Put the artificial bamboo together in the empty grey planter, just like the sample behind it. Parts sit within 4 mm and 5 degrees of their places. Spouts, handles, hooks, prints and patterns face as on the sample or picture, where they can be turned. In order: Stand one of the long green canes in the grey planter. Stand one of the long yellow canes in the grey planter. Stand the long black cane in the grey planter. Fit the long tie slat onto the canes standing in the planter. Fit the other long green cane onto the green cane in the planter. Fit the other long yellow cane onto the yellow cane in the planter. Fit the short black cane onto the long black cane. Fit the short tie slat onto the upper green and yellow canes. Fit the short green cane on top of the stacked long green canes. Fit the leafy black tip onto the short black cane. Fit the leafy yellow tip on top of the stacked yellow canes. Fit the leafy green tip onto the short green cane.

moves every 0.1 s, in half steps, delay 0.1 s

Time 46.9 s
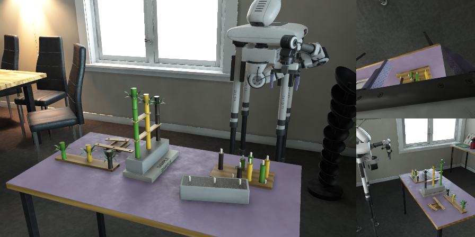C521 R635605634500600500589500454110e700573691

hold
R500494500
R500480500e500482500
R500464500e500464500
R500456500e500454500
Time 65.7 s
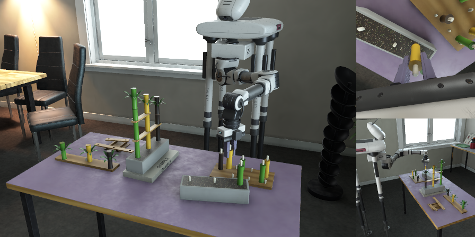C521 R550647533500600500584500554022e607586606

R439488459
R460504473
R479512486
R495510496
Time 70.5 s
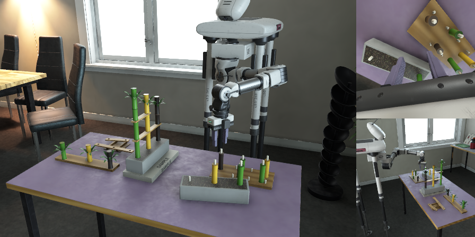C521 R546647562500600499584501554046e620581614

R518538571
R511534544
R505528522
R502516508502500499500
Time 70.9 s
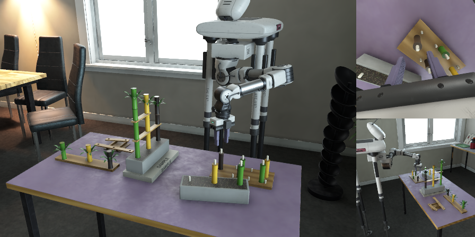C521 R550655577500600499584501554046e629583620

hold
hold
hold
R502510499
R502522499
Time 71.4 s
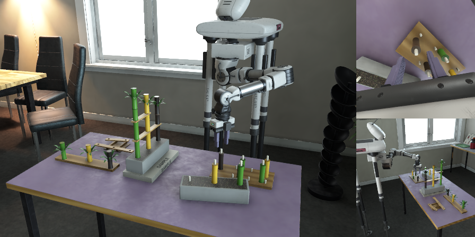C521 R550657578500600500584500554046e629584620

R502542499
R500556500
R501562502
R500556500
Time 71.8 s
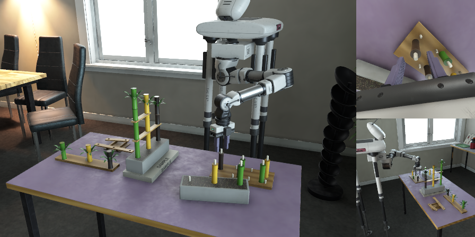C521 R550664578500600500584500554046e629588619

R500542500
R500528500
hold
hold
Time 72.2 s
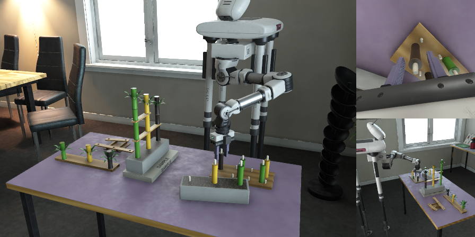C521 R550673578500600500584500554046e628592618

hold
R500500500500500500460
R500500500500500500460
R500500500500500500460
hold
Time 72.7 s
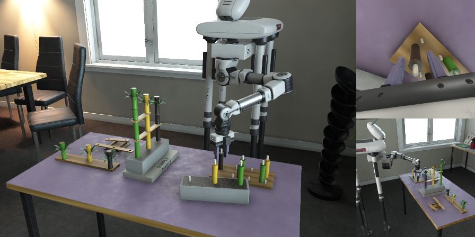C521 R550674578500600500584500554046e628593618

R500500500500500500460
R500500500500500500472
hold
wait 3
R500490500
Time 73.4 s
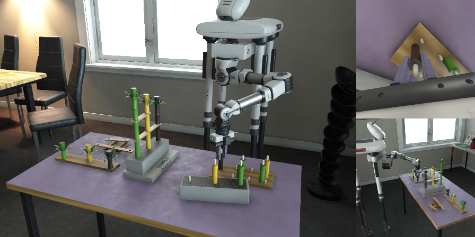C521 R550674578500600500584500554023e628592618

R499476498
R495458494
R488448486
R473442464
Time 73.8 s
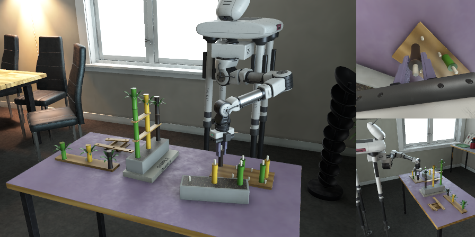C521 R550668577500600500584500554023e628590619

R458444443
R446452429
R442458422
R440462421
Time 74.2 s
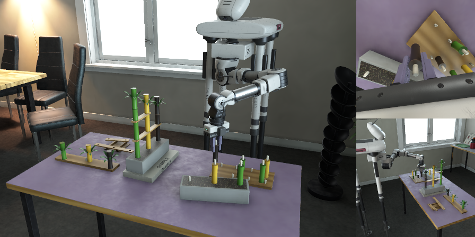C521 R541657565500600501584500554023e619586613

R439462419
R440464421
R440466418
R439470419
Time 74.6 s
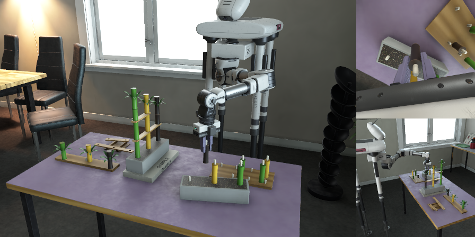C521 R528649549500600501584499554023e602585604

R440474421
R446484429
R456494439
R472506458
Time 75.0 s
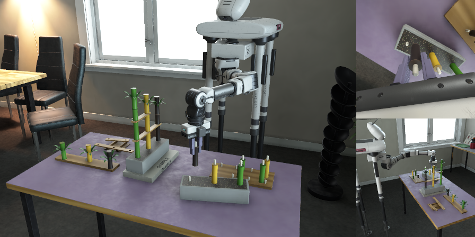C521 R516645533500600501584500554023e581585599

R486514476
R497512490
hold
hold
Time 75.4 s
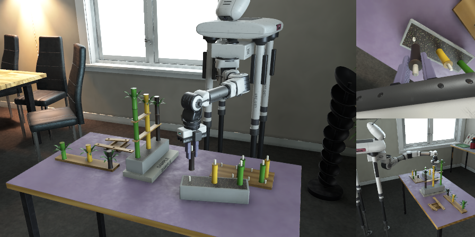C521 R513646529500600500584500554023e571588598

hold
R494510505
R488522508
R489536510
R492540506
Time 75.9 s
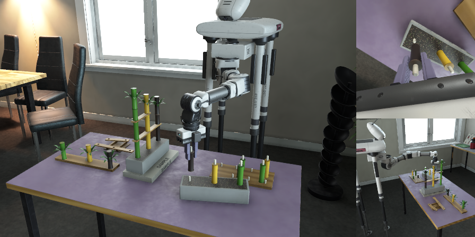C521 R512648530500600500584500554023e572589598

R496538505
R496534502
R500530500
R500528500
